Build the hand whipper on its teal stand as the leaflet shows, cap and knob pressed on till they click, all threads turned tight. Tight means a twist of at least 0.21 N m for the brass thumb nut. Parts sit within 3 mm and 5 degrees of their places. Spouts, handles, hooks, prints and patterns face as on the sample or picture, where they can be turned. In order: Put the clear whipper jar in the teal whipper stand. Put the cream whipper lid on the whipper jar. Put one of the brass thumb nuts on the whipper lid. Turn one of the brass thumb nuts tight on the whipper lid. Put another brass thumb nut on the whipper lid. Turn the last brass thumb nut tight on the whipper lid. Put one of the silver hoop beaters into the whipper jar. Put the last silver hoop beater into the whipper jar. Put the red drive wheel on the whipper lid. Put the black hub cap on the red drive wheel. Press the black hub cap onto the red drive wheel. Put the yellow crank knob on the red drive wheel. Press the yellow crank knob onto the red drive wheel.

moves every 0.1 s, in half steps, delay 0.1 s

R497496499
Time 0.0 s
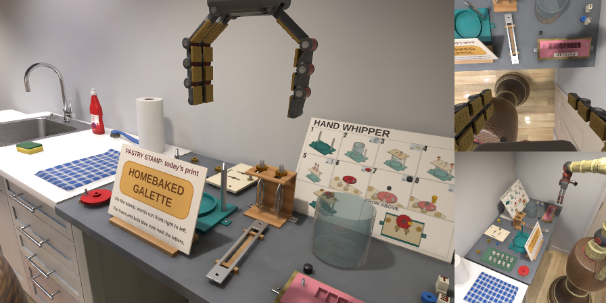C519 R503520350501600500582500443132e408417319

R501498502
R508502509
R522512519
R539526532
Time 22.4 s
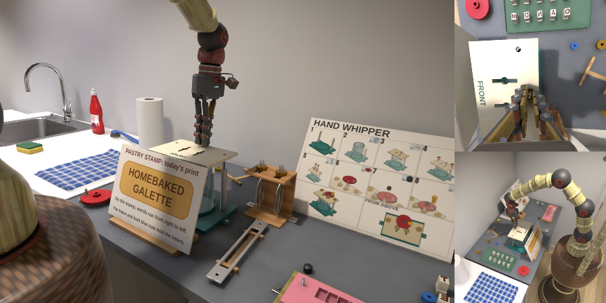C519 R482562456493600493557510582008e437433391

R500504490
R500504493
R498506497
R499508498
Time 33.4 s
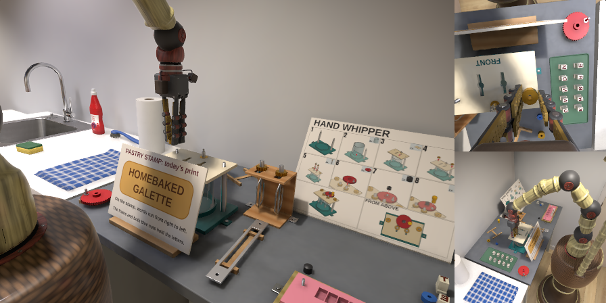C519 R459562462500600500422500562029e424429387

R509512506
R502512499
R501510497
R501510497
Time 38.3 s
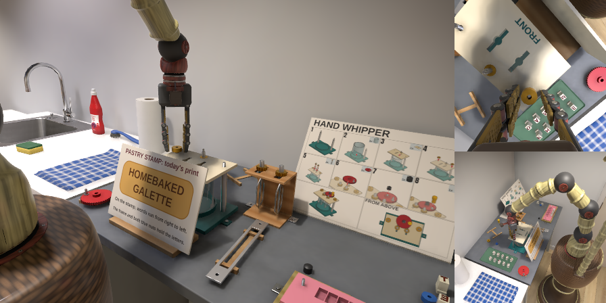C519 R460569463500600500405500468041e426432391

R501496497501374502500
R501496497501372502500
R501496497501372502500
R501496497501374502500
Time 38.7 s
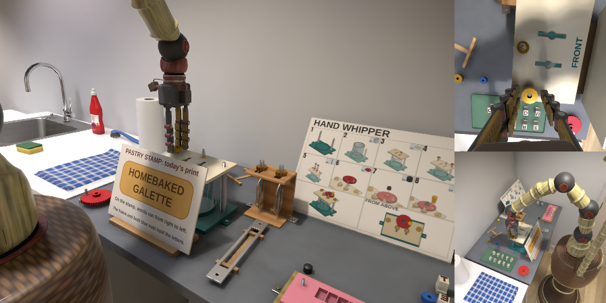C519 R460569463500600500475500403041e426432391

R502496496500374500500
R502496496500374500500
R499496496501372502500
R501496497501372502500
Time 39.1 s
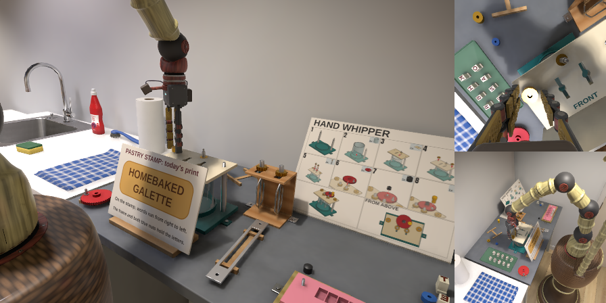C519 R460568463500600500558500418041e426432391

R501496497501372502500
R501496497500374500500
R501496497500374500500
R501498497500374500500
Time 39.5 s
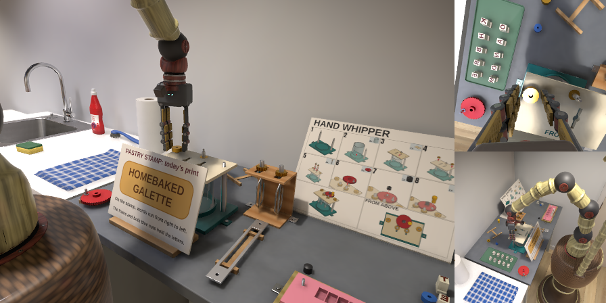C519 R460568463500600500600500493041e426432391

R501498497501372502500
R501496497501372502500
R502496496501374502500
R501496497500374500500
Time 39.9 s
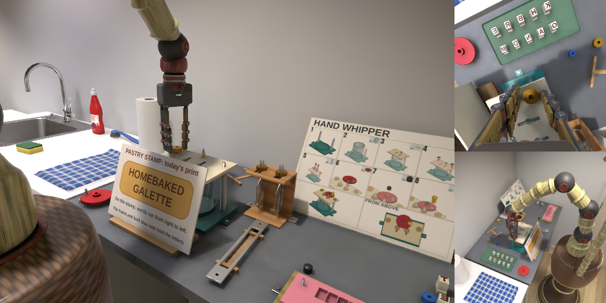C519 R460568463500600500576500565041e426432391

R501496497500374500500
R501496497500372500500
R501496497501372502500
R501496497501376502480
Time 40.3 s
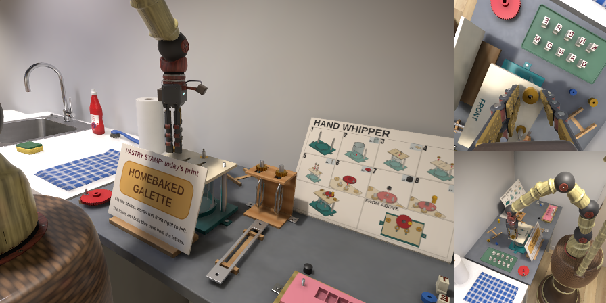C519 R460568463500600500488500599041e426432391

R501496497501396502500
R501496497500420500500
R499498496500456500500
R499498496500482500500
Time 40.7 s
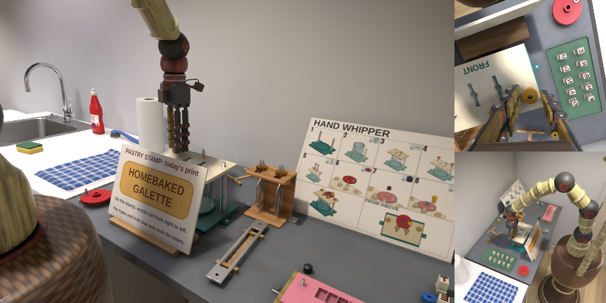C519 R460568463500600500429500571035e426432391

hold
hold
hold
hold
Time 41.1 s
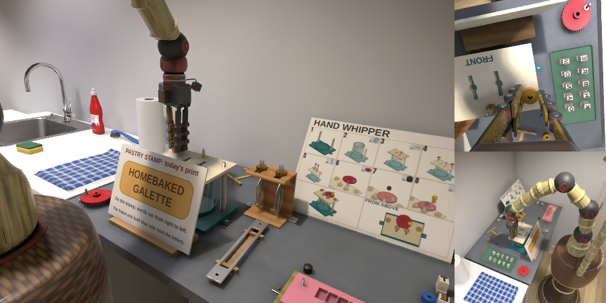C519 R460568463500600500427500568029e426432391

R501496497500500500490
R501496497500506500500
R501496497500528500500
R501496497500554500500
R501496497500588500500
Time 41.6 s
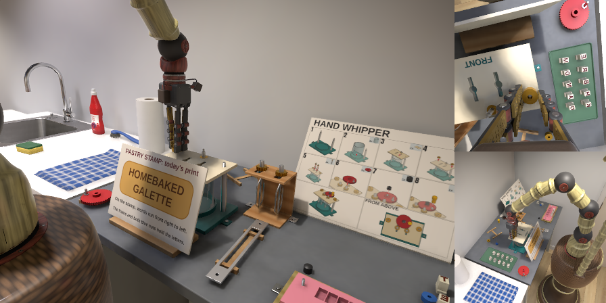C519 R460568463500600500432500573029e426432391

R501496497500612500500
R501496494499624498500
R501496494499626498500
R501496494499626498500
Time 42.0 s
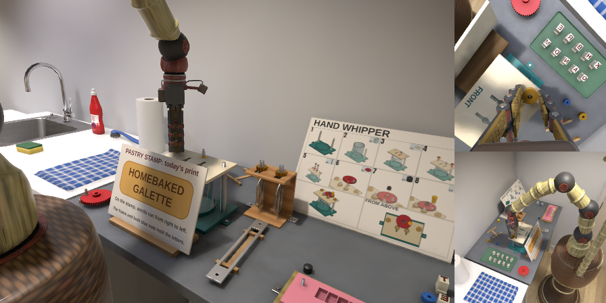C519 R460568463500600500506500600029e426432391

R501496494499628498500
R501496494499628498500
R500496493499628498500
R500496493500626500500
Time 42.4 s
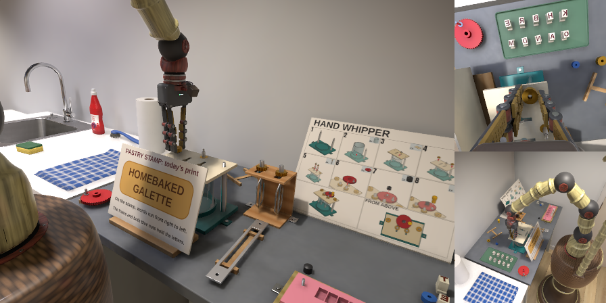C519 R461568464500600500581500558029e426432391

R500496493499626498500
R498496494499628498500
R498496494499628498500
R498496494499628498500
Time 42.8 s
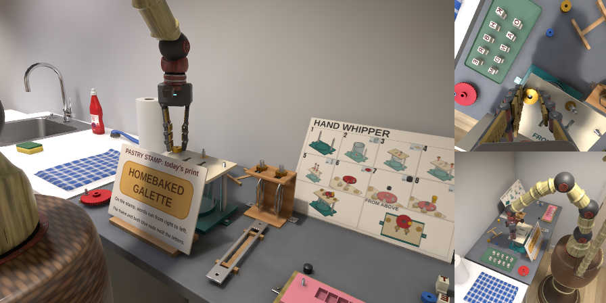C519 R461568463500600500597500475029e426432390

R498496494499626498500
R497498495499626498500
R497498495499628498500
R497498495498628501500
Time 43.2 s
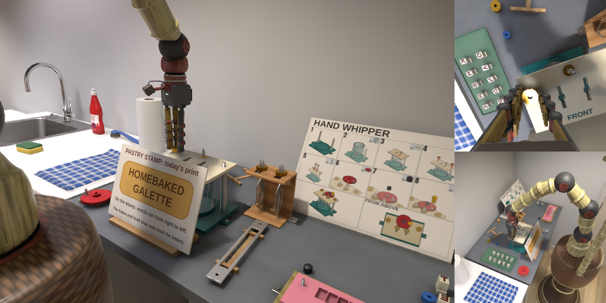C519 R461568463500600501552500415029e426432390

R497498495498626501500
R497498495498626501500
R498498497500628500500
R498498497500628500500
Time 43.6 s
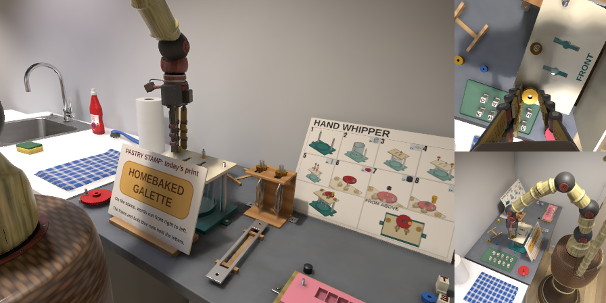C519 R461568463500600500457500410029e426432390

R498498497500628500500
R498498497499626498500
R499498498499624498512
R499498498500604500500
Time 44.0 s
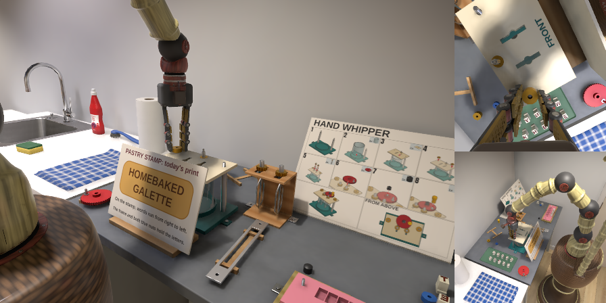C519 R461568463500600500403500475029e426432391

R499496498500580500500
R499496498500546500500
R501496497500514500500
R501496497500476500500
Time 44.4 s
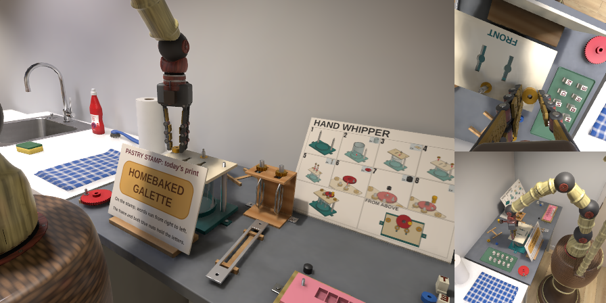C519 R460568463500600500403500523035e426432391

R502496496500444500500
R501498497501410502500
R501498497501388502500
R499498496501376502500
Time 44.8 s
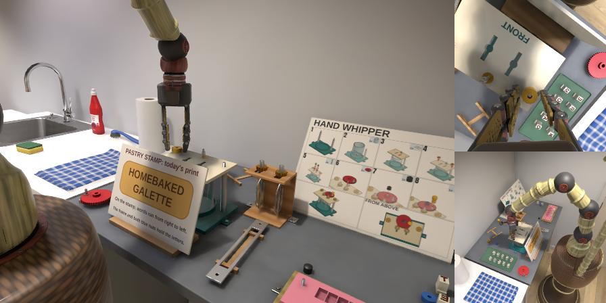C519 R460569463500600500402500479041e426432391

R501496497501372502500
R501496497501372502500
R501496497500374500500
R501496497500374500500
